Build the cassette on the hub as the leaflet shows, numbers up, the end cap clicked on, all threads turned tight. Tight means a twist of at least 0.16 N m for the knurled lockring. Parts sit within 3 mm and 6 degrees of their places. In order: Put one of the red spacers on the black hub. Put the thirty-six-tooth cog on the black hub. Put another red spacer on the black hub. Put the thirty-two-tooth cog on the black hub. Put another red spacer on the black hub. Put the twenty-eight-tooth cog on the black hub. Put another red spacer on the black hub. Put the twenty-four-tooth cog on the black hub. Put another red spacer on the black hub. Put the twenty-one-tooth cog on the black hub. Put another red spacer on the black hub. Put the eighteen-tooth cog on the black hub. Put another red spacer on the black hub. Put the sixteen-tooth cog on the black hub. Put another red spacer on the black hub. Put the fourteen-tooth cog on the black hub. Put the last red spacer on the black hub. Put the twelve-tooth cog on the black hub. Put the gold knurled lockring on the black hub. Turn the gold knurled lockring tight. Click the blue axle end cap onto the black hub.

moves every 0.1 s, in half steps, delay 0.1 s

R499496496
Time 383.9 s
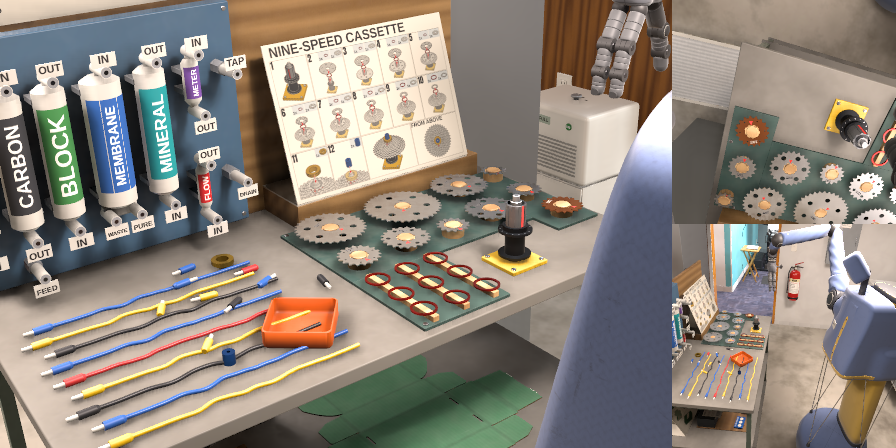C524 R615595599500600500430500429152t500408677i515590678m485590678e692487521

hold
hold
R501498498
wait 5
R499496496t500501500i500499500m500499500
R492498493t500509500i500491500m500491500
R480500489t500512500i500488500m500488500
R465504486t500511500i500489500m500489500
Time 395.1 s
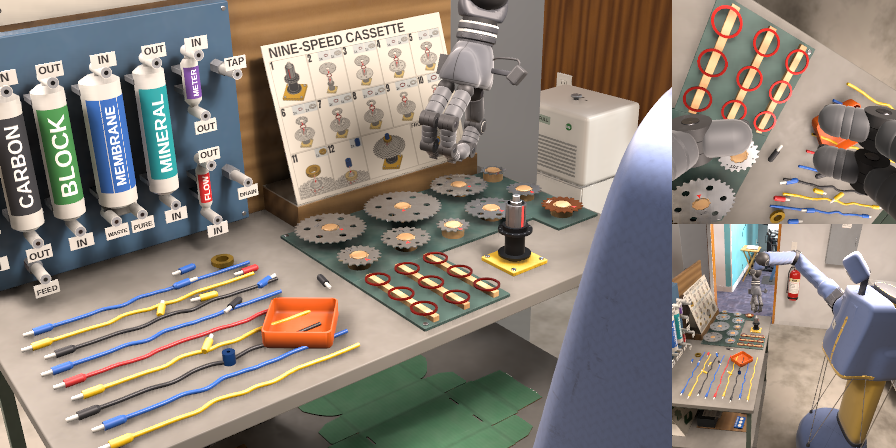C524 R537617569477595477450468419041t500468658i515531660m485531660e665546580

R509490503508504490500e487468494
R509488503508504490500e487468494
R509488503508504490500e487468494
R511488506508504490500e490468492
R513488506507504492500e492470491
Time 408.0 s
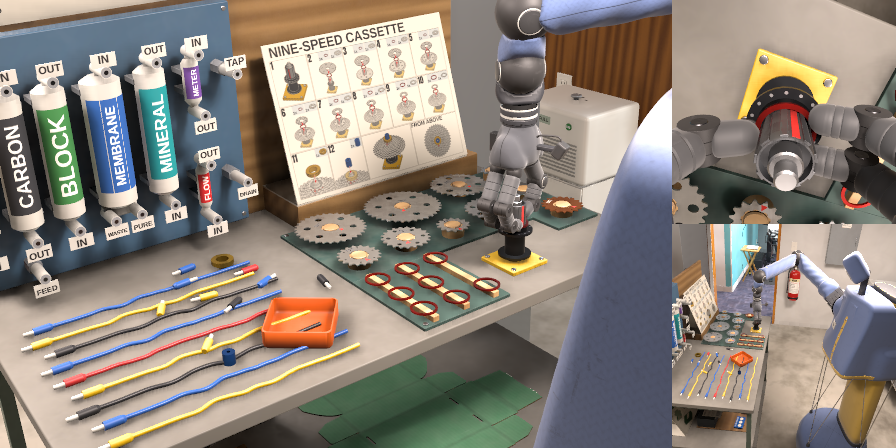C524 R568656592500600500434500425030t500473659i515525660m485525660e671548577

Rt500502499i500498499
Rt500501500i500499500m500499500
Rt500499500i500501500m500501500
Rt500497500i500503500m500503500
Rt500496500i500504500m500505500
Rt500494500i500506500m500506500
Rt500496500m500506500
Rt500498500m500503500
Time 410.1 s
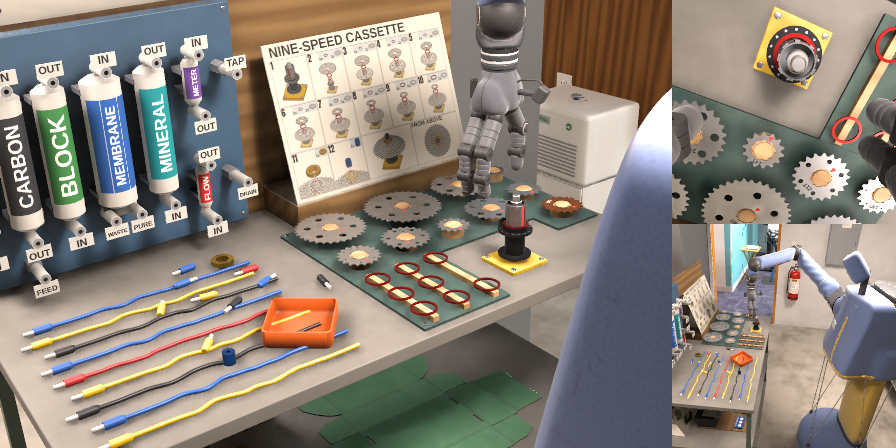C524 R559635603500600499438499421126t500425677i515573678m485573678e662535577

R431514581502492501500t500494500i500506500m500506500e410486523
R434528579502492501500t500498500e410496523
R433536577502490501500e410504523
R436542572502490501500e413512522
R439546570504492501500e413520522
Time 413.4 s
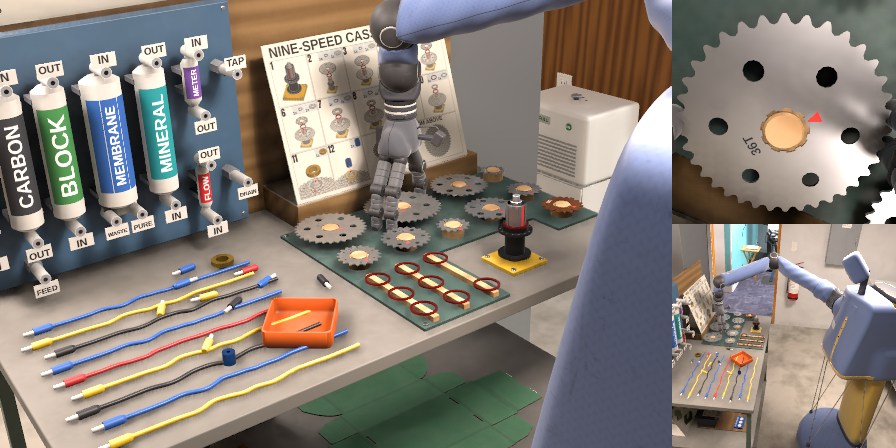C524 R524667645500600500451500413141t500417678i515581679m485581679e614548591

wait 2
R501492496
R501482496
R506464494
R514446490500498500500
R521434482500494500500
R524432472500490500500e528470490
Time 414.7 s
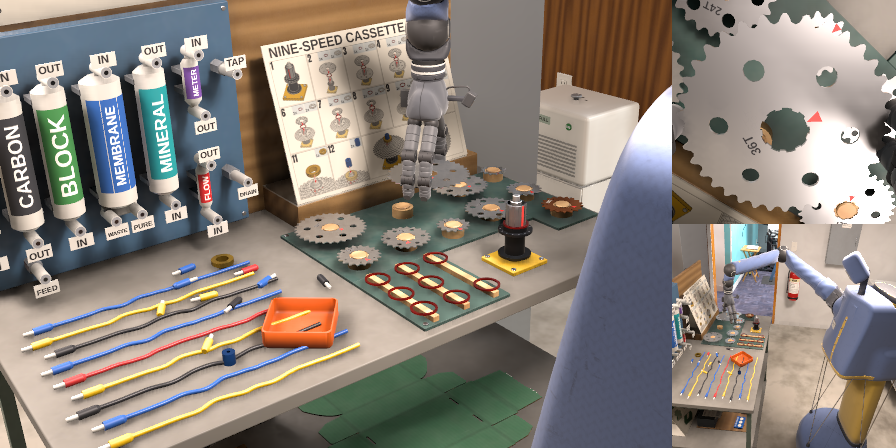C524 R537645630500600501466501406141t500417678i515581679m485581679e632537586

R562466421498474499500e575500483
R563474418499474497500e575508483
R563476418499474497500e575512483
R565482418496474499500e576520481
R562486419496476499500e574522480
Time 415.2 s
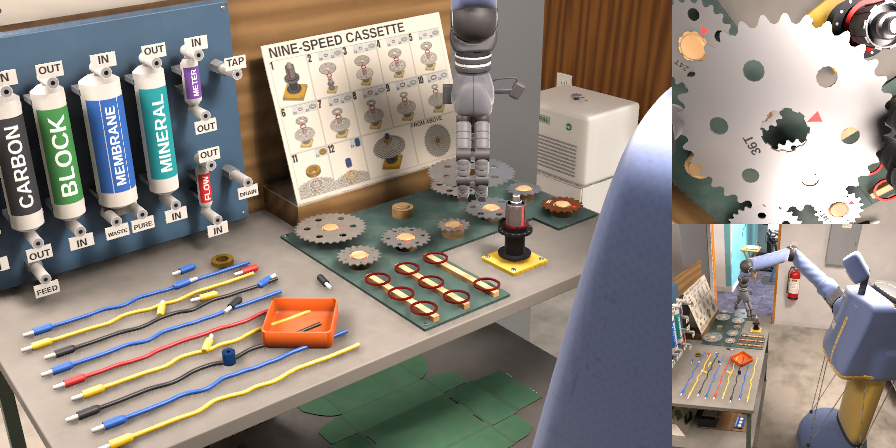C524 R553638610499600501489501401141t500417678i515581679m485581679e655537581

R559496423497478497500e568518480
R552502431499482497500e555512480
R541514446499488497500e542516487
R527522463498492499500e525522494
R513526481e513518500
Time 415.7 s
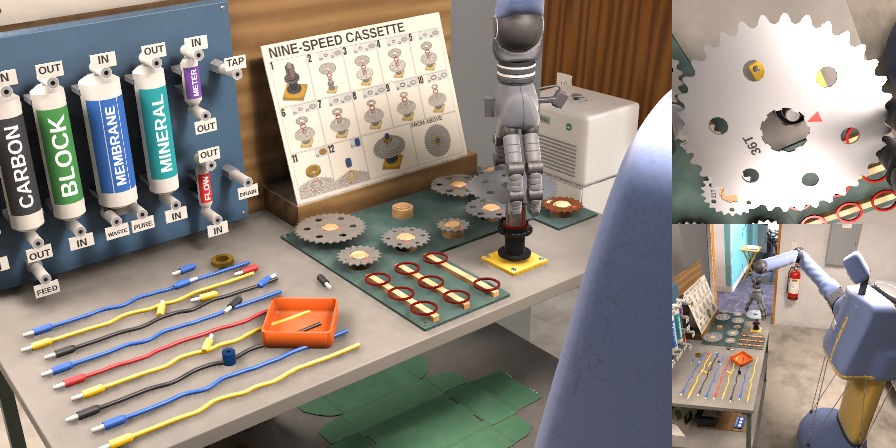C524 R567640593500600501505501400141t500417678i515581679m485581679e671541575

R504520493
R501512498
R499506496
R499500496
hold
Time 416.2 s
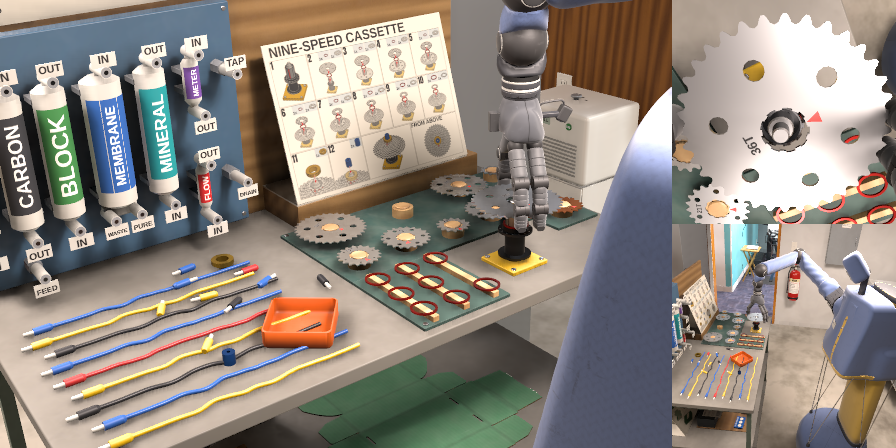C524 R568645592500600500506500400141t500417678i515581679m485581679e673544576

hold
R501496498
R500496500
R500496500
R500496500500498500500
R500498500
R500502500
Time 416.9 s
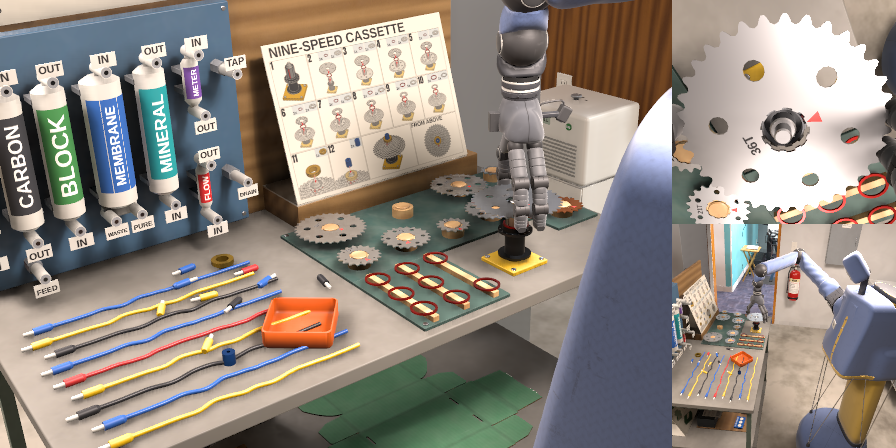C524 R568645592500600500507500400141t500417678i515581679m485581679e673544576

R499502497
R499502496
R501502496
R501506498
R501506498
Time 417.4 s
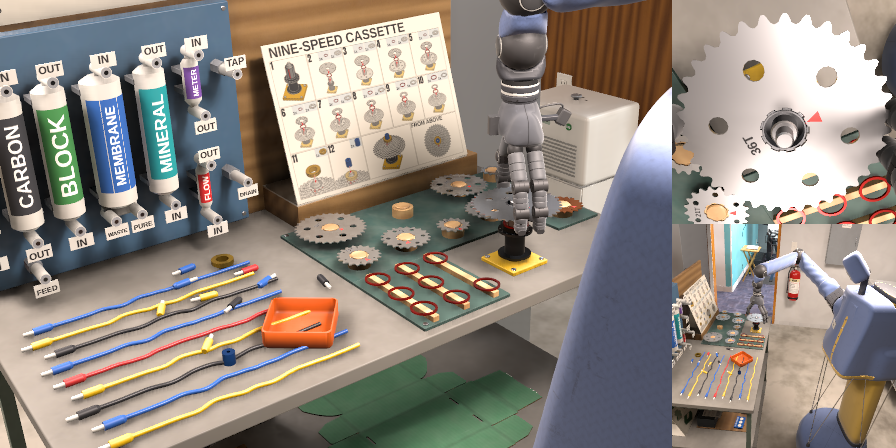C524 R568647592500600500507500400141t500417678i515581679m485581679e673545576

R499508497
R499508496
R501508496
R501506498
R499506497
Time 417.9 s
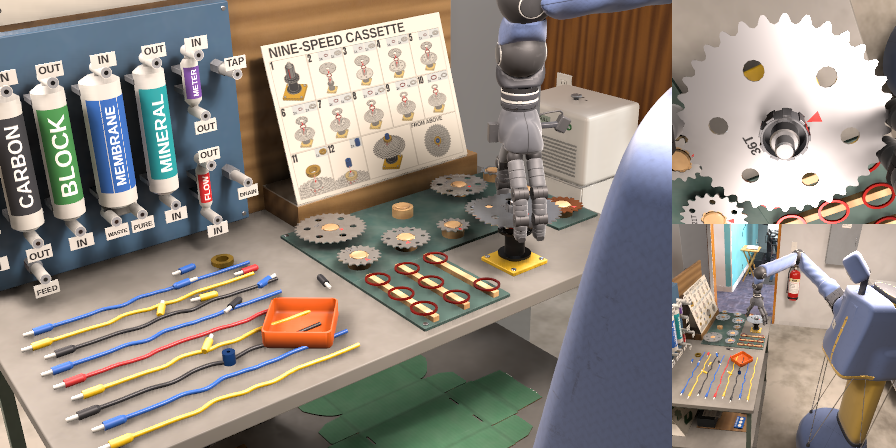C524 R568650592500600500507500400141t500417678i515581679m485581679e672546577

R499506496
R499506496
R501508498
R501508498
R501508496
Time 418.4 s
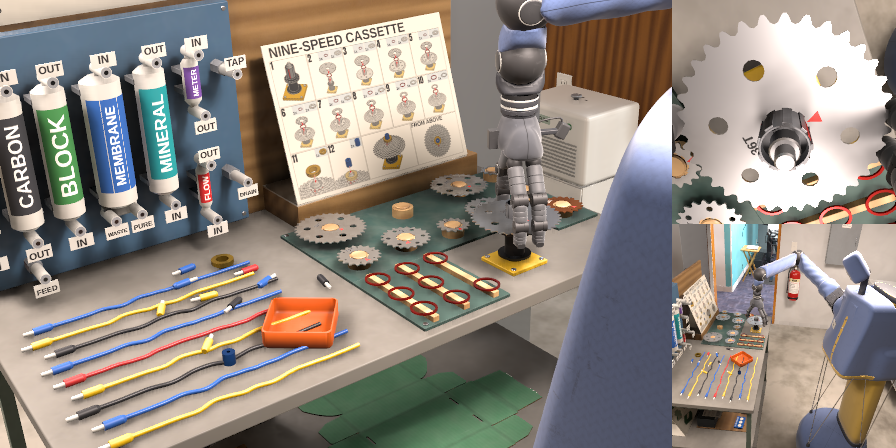C524 R568653592500600500507500400141t500417678i515581679m485581679e672547577

R499506496
R499504497
hold
hold
R501498498t500520503i500485503m500485503
Rt500507501i500495501m500495501
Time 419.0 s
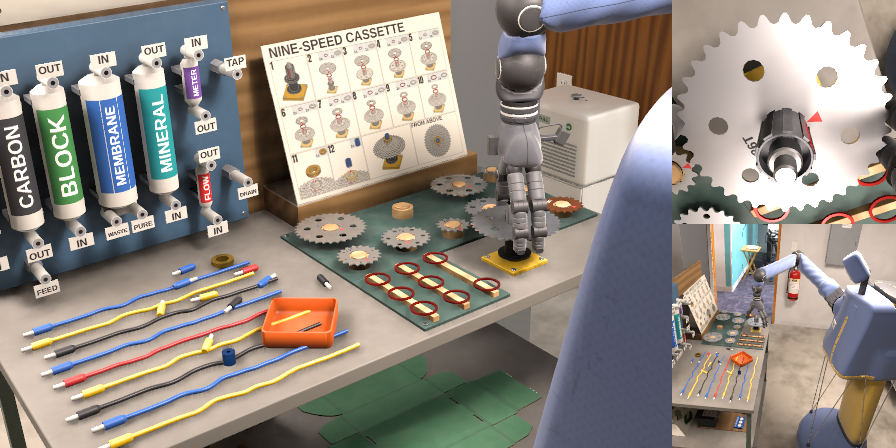C524 R568655592500600500507500400141t500417678i515581679m485581679e672548577

Rt500499500i500501500m500501500
Rt500498500i500502500m500502500
Rt500497501i500503501m500503501
Rt500497501i500503501m500503501
hold
Rt500498500
R499496496t500498499i500500499m500500499
R499488496i500501499m500501499e499494497
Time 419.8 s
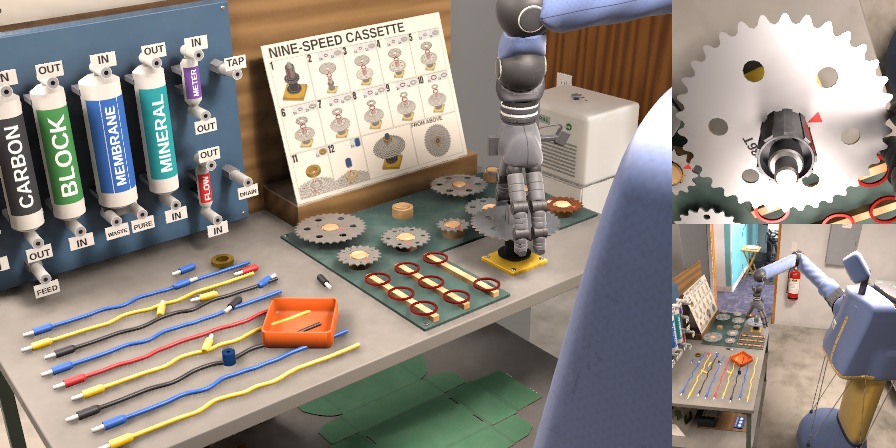C524 R568655593500600500507500400152t500412678i515587680m485587679e672548577

R501478498
R501464498i500502499m500502499
R501460498
R499470497
hold
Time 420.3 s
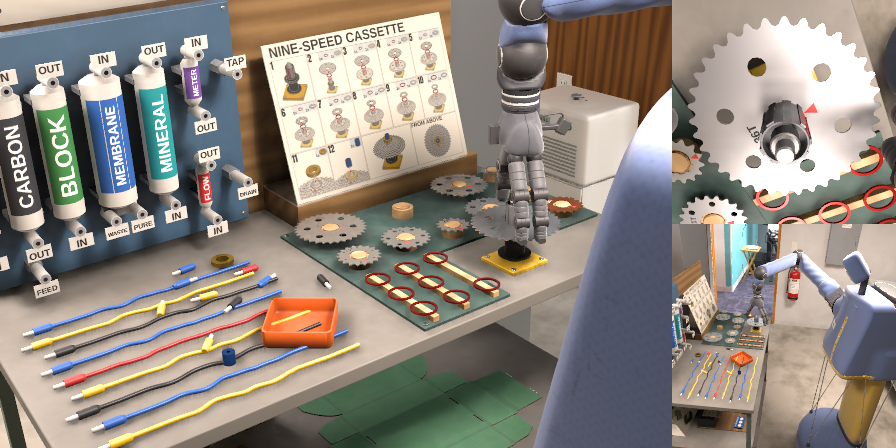C524 R568649592499600500507500400152t500410677i515588678m485588678e673546576

hold
hold
R497486497t500504500i500496500m500496500
R489474496500502500500t500512500i500488500m500488500
R470476494501508498500m500488500
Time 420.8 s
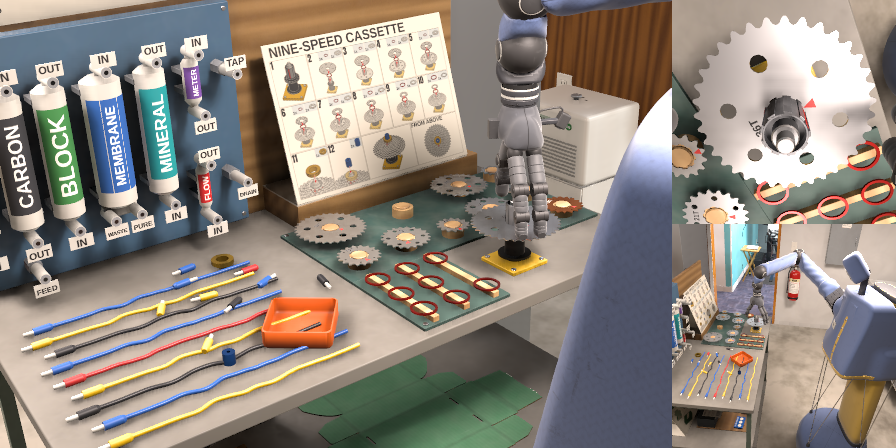C524 R567647592500600500507500400152t500411677i515587678m485587678e672545576

R455486496501516498500t500510500i500489500m500489500e454472512
R447494495500524500500t500507500i500489500m500489500e448472512
R449498496500530500500t500506500i500489500m500489500e454478512
R453502495500530500500t500505500i500489500m500489500e456488513
R455504496499530502500t500506500i500489500m500489500e458492512
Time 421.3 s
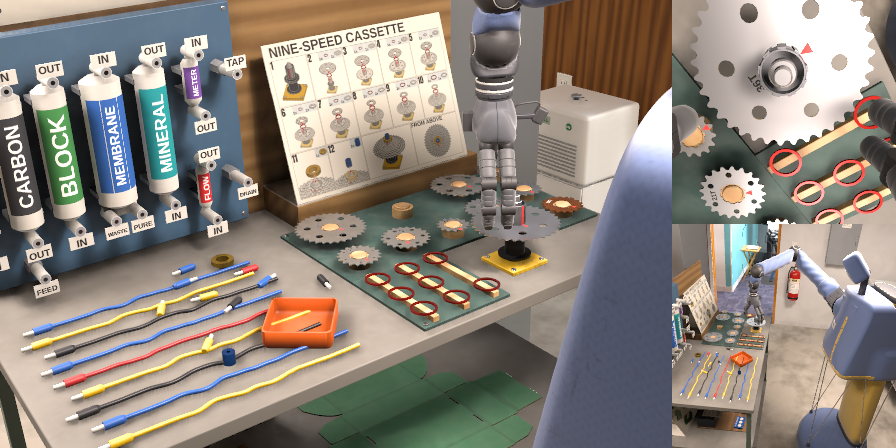C524 R557645592501600500490500400120t500426677i515569678m485569678e661537579

R457506496501532503500t500507500i500489500m500489500
R459506497502532501500t500508500i500489500m500489500
R460510495500530500500t500509500i500489500m500488500
R461514496499530502500t500509500i500489497m500488497
R463518496501530503500t500509500i500488492m500488492
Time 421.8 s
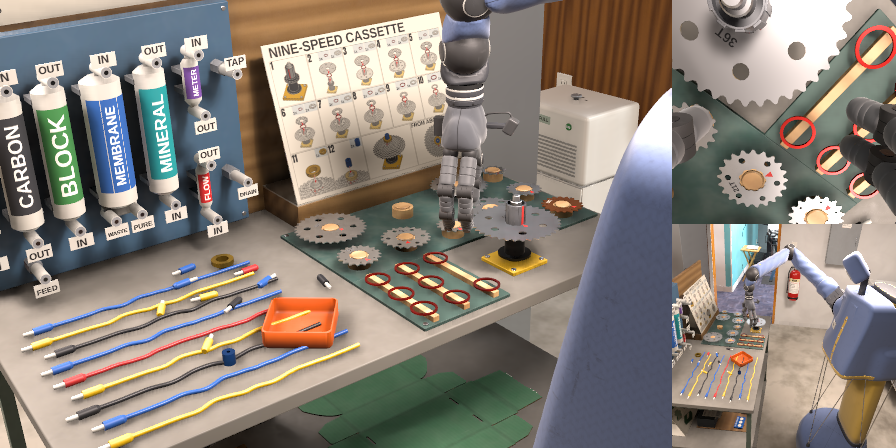C524 R545647592501600500463500407094t500437677i515553678m485553678e648535582

R463520496502530501500t500509499i500488486m500488485
R465526497500530500500t500509500i500488485m500488485e463504511
R470534496500530500500t500510496i500490489m500491489
R478536495501526503500t500512489i500496494m500497495
R487534496501522503500t500512485i500497498m500498499
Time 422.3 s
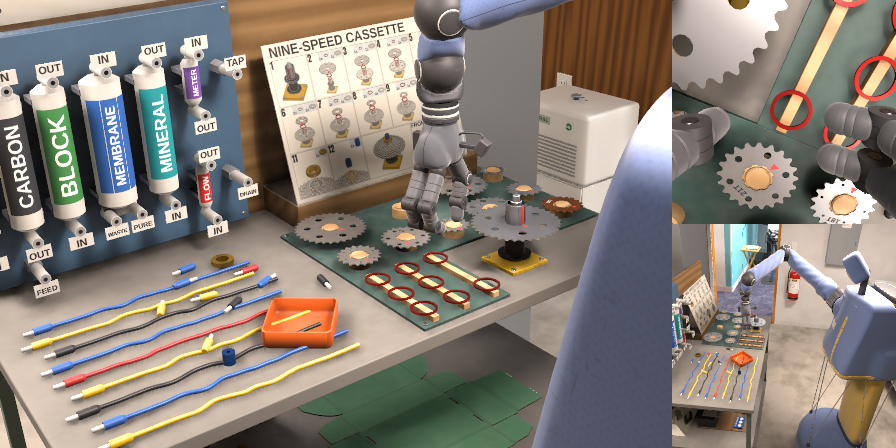C524 R536654592501600500438500421060t500450676i515534662m485533661e638536585

R495526496499514502500t500512485i500499500m500499500
R497516497t500508496i500498500m500498500
R499506497t500504503i500494498m500494498
Rt500497503i500499500m500499500
Rt500500496i500501500m500501500
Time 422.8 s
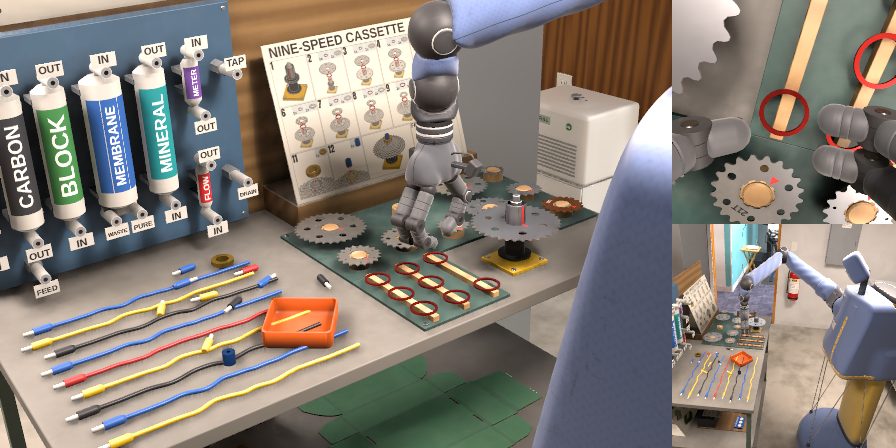C524 R534661591500600499430500428041t500466663i515530660m485530660e636539586

Rt500501494i500503501
R501500498t500503497i500499500m500498500
R501508498t500501498i500501500m500501500
R501520496
R501530496t500500499
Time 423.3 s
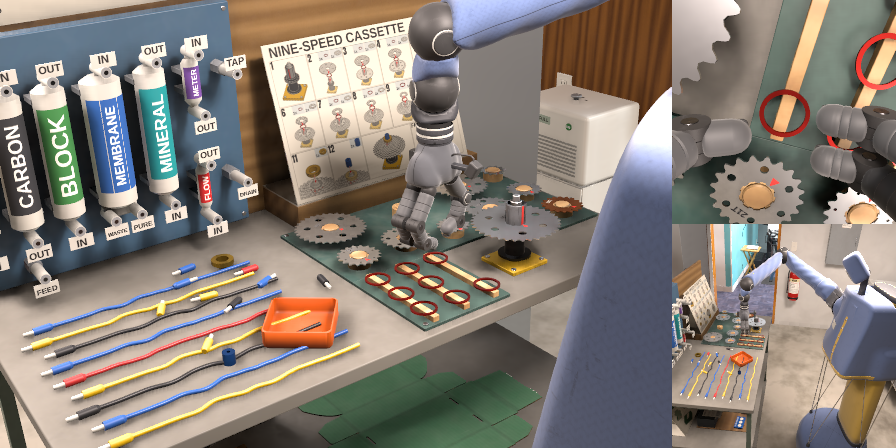C524 R534662592500600499430499428040t500467659i515529660m485529660e636540587

R501536498
R501530498
R501518496
R501506496
hold
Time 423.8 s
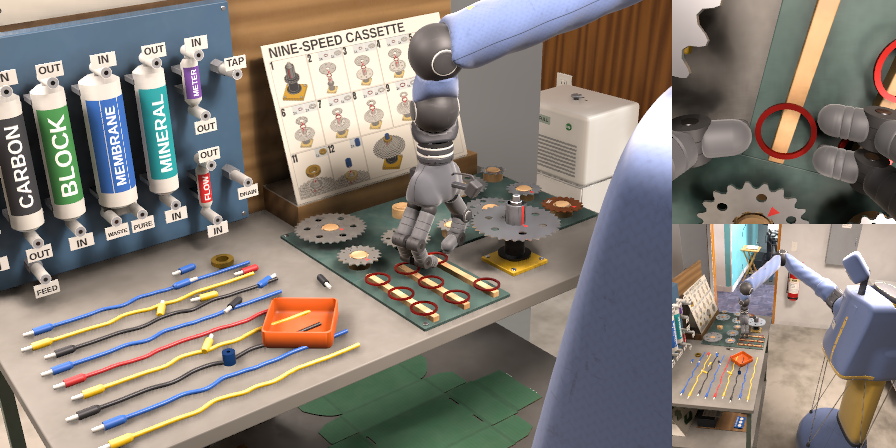C524 R534670592500600499430500428041t500467658i515531660m485531660e634544588

hold
Rt500505500i500496500m500496500
Rt500512500i500489500m500489500
Rt500502500i500499500m500499500
Rt500498500i500498500m500501500
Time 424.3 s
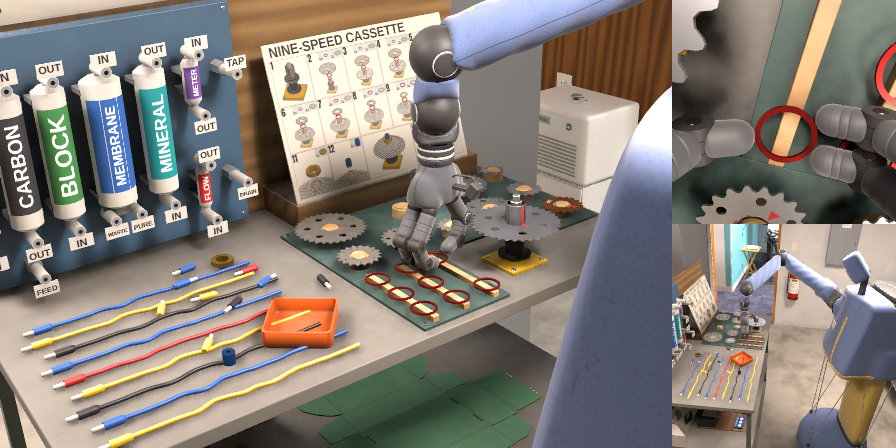C524 R534671591500600500430499428034t500471658i515528660m485528660e634544588

Rt500499499m500499499
Rt500502499i500497499m500497499
hold
Rm500497499
hold
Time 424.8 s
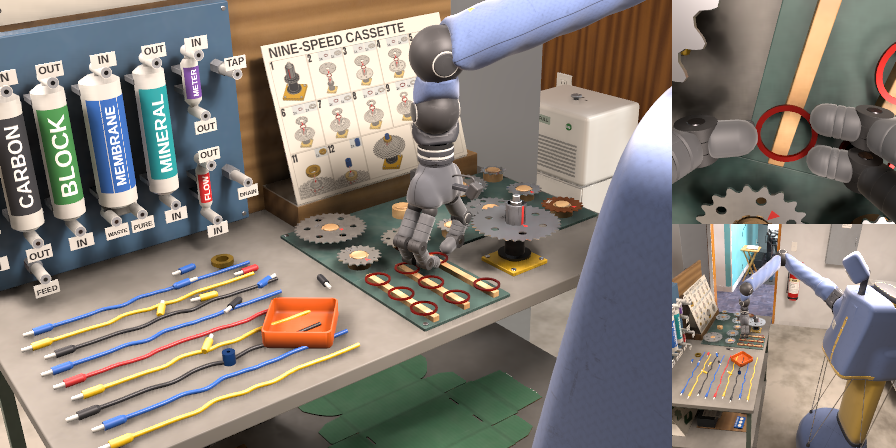C524 R534670591500600499430499428032t500471658i515526660m485527660e634544588

Rt500502500i500498500
Rm500498500
hold
Rt500503499
R499498497i500498500
R501488498m500497500
R501474498
R503456497
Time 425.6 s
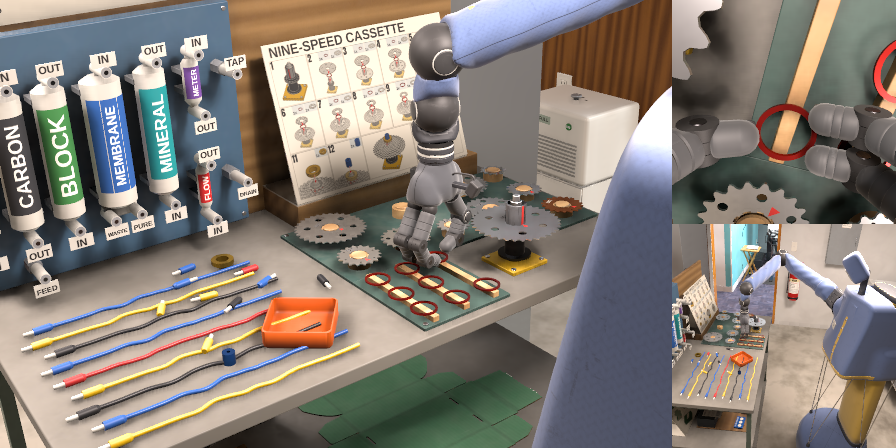C524 R534669592500600499430499428030t500472658i515525660m485526660e635544588

R505442497
R513426498
R526416498
R545414498501500498500
R563416500e571486477
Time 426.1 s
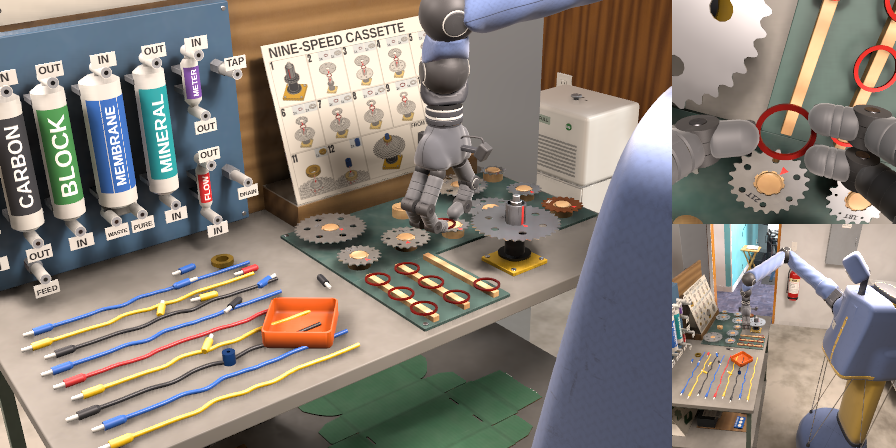C524 R538652592499600500430499428030t500472658i515525660m485525660e642540585

R580430499e582496474
R589444500e588514474
R590468500e586524476
R586488501e578516473
R564512498e555514480
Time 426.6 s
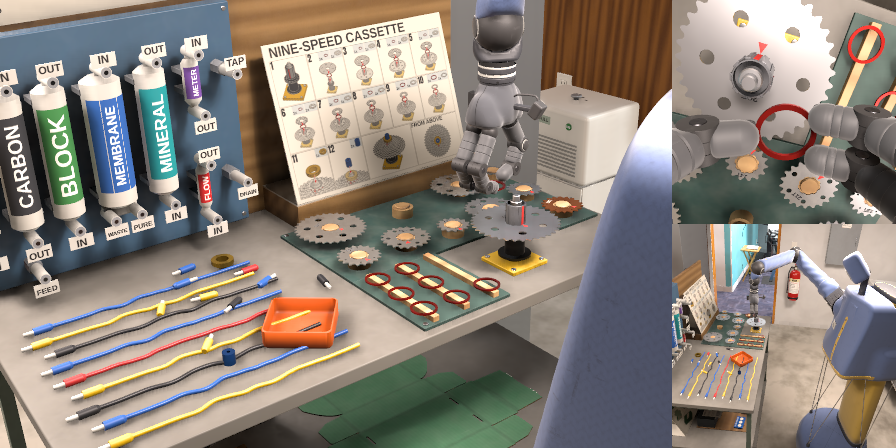C524 R560638592499600500430499428030t500472658i515525660m485525660e664541578

R541530497e532522492
R520536496e515522501
R507528498
R501514498
hold
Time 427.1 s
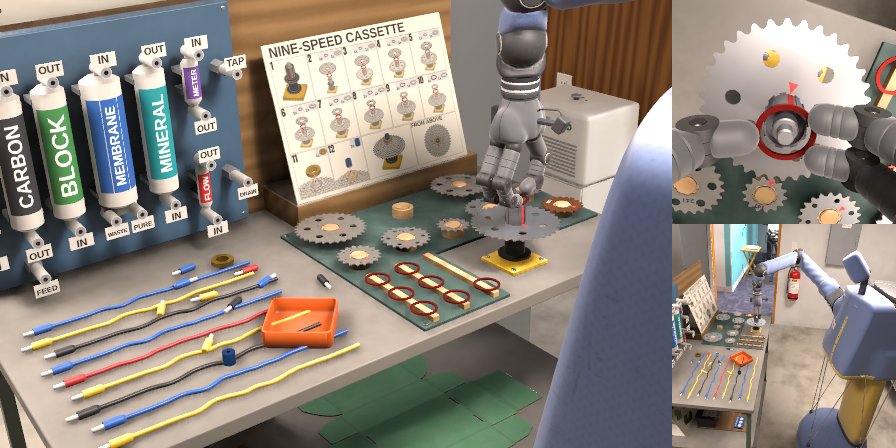C524 R568646592500600500430500428030t500472658i515525660m485525660e672544576

hold
hold
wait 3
R501500496
R501502496
R501504496
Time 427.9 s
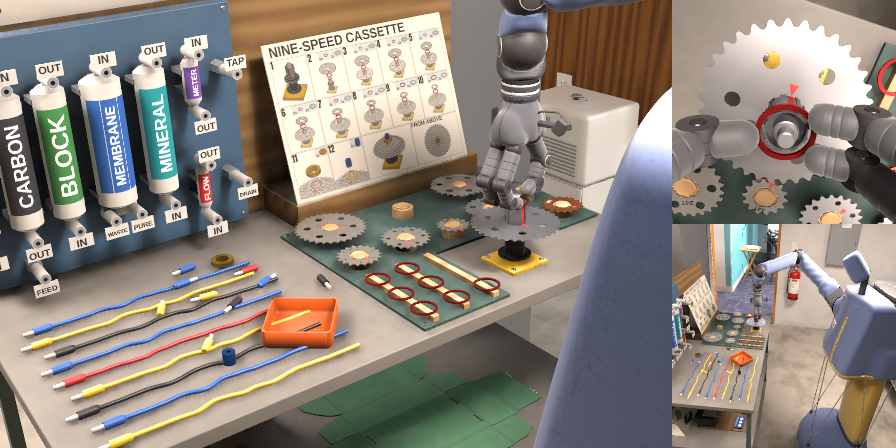C524 R568646592500600500430500428030t500472658i515525660m485525660e673545576

R499502497
R499504497
R499506497
R501508496
R501508498
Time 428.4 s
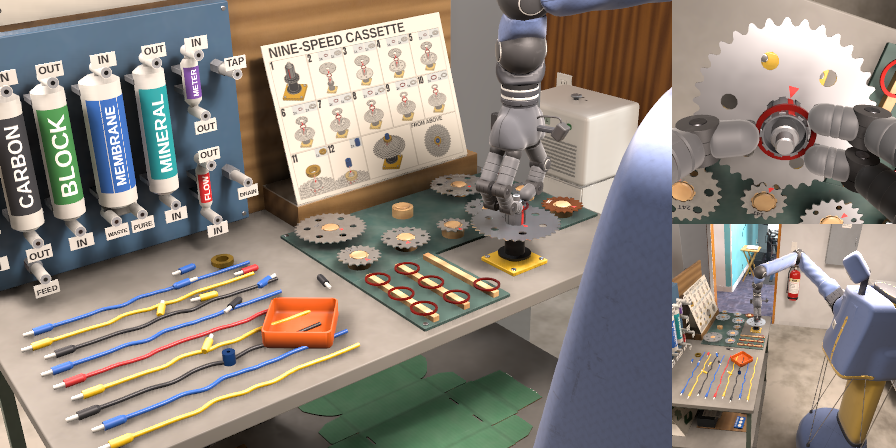C524 R568648592500600500430500428030t500472658i515525660m485525660e672545576

R501506498
R501506498
R499506496
R499508496
R499508496
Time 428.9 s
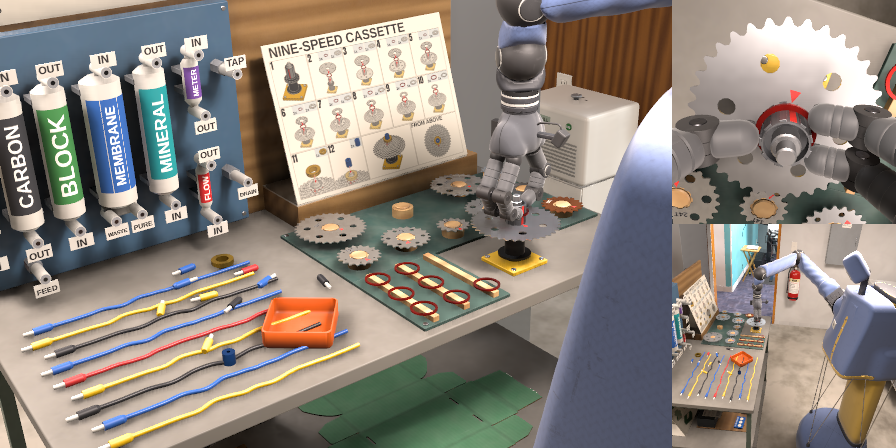C524 R568651592500600500430500428030t500472658i515525660m485525660e672547577

R501508498
R501508498
R501508498
R499506497
R499506497
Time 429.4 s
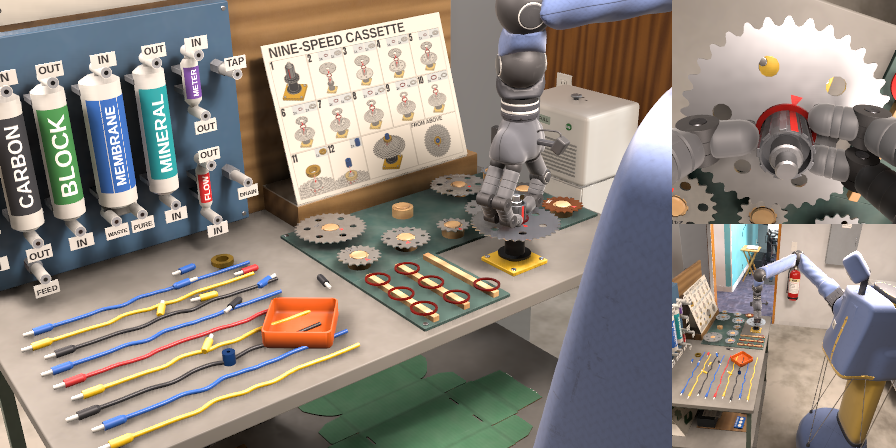C524 R568654592500600500430500428030t500472658i515525660m485525660e672548577

hold
R501500496
hold
hold
Rt500502500i500498499
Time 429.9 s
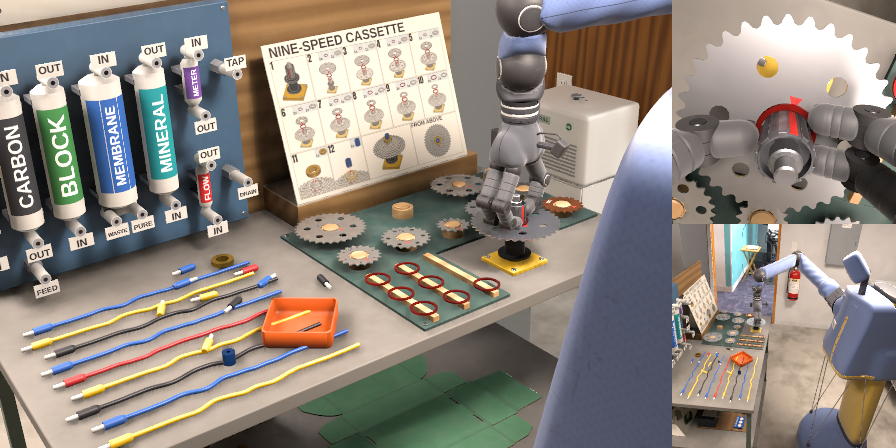C524 R568655592500600500430500428030t500472658i515525660m485525660e672548577

Rt500501500i500499500m500499500
Rt500499500i500501500m500501500
Rt500498499i500502500m500502500
Rt500496500i500504500m500504500
Rt500495500i500505500m500505500
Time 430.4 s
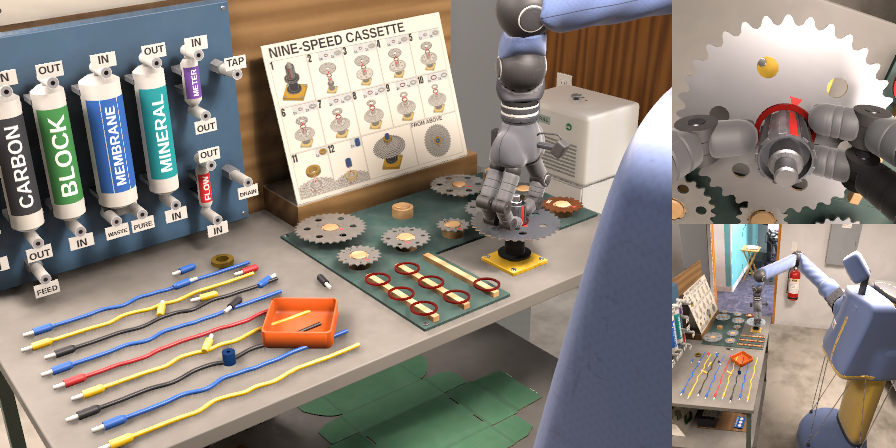C524 R568655592500600500430500428032t500471658i515525660m485525660e672548577

Ri500507500m500507500
Ri500507501m500506501
Rm500505501
Rt500497502i500501500m500501500
Rt500500501i500498499m500498499
Rt500502500i500495499m500496499
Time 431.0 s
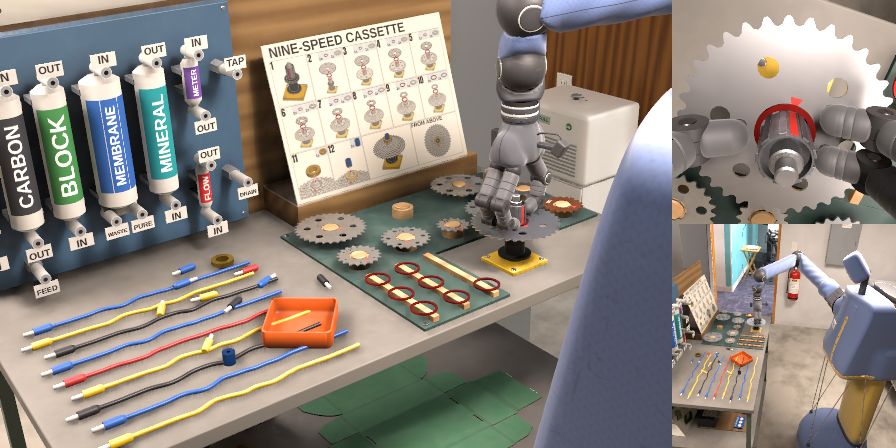C524 R568655592500600500430500428044t500466659i515532660m485532660e672548577

Rt500503500m500495499
Rt500501500i500501501m500501501
hold
hold
R499478497t500495502i500508505m500508505e506494496
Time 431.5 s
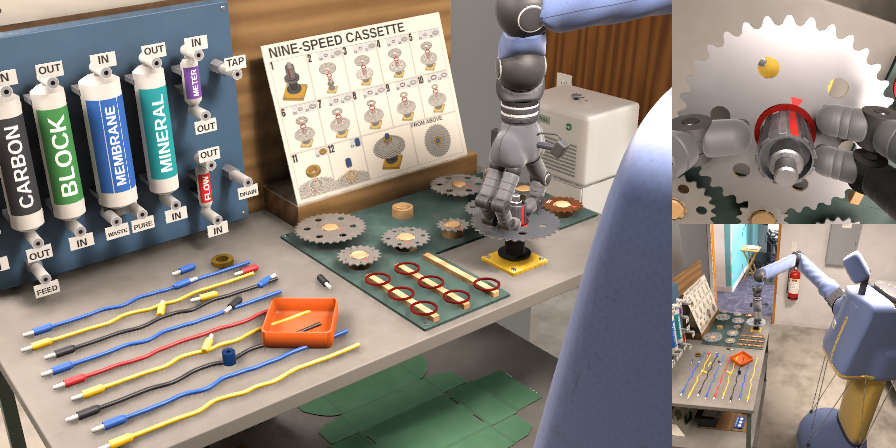C524 R568655592500600500430500428040t500468659i515530660m485530660e672548577

R498458499t500489511i500518518m500518518e504486493
R489436501t500479517i500523518m500523518e500476494
R477424505500496500500t500473515i500525512m500525512e484466497
R455420515500494500500t500477508i500518503m500518503e457450503
R431428524500492500500e432442509
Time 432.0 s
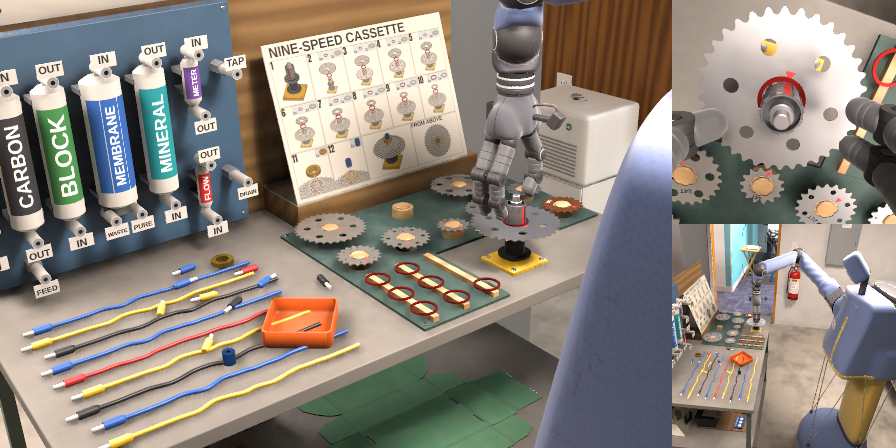C524 R565641594500600500432500427091t500443676i515557678m485557678e671543576

R412450532501492498500e413444515
R402472535501492498500e401454518
R399490538500490500500e397466519
R397502538501490503500e398476517
R397514538501490503500e398486517
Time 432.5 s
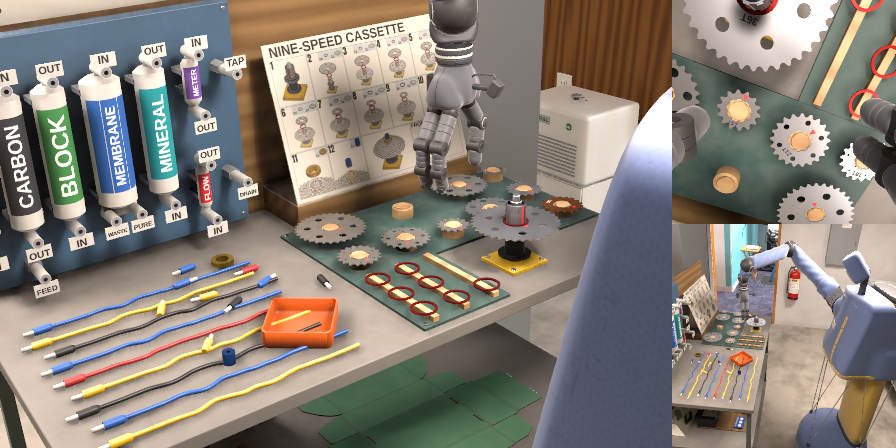C524 R541633603501600499438500422108t500434677i515565678m485565678e647528580

R400520536501490503500e396496516
R401526537502490501500e396504514
R401532537501490503500e394512514
R402536535501492503500e395518512
R406538536503492503500e398522509
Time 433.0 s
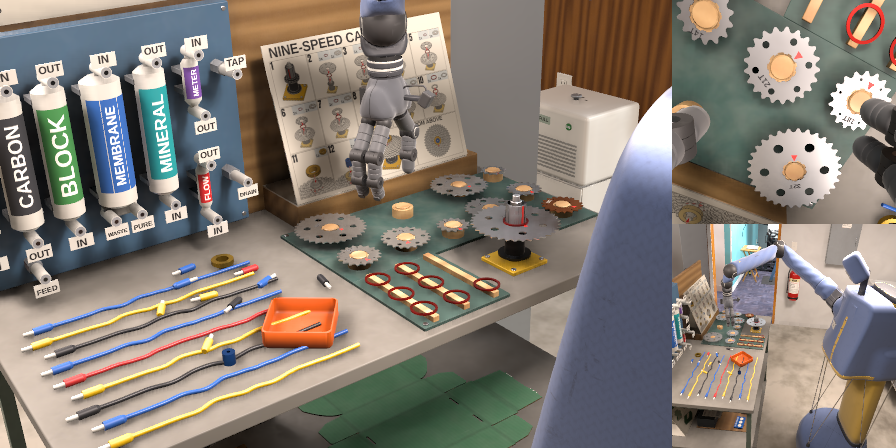C524 R514640614501600498445499417108t500434677i515565678m485565678e617526583

R411542534504492501500
R419542530503492503500
R433536524503494503500
R449532519
R469524511502498501500
